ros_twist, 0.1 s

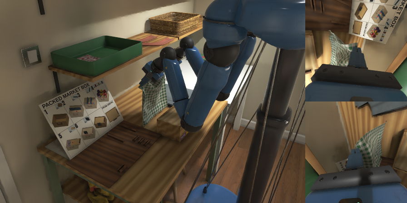R 504 -168 297, 63 0 -78, -78 0 -63, 2. L 503 45 297, 63 0 -78, 78 0 63, 2. Base. Camera -124 996 815, 45 -75 -48, -86 -51 0

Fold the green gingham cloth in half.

right_twist: {linear: {x: -0.006, y: -0.006, z: 0.092}, angular: {x: 0.00, y: 0.00, z: 0.00}}
right_gripper: {position: 0.000}
left_twist: {linear: {x: -0.001, y: -0.002, z: 0.093}, angular: {x: 0.00, y: 0.00, z: 0.00}}
left_gripper: {position: 0.001}
cmd_vel: {linear: {x: 0.000, y: 0.000}, angular: {z: 0.00}}
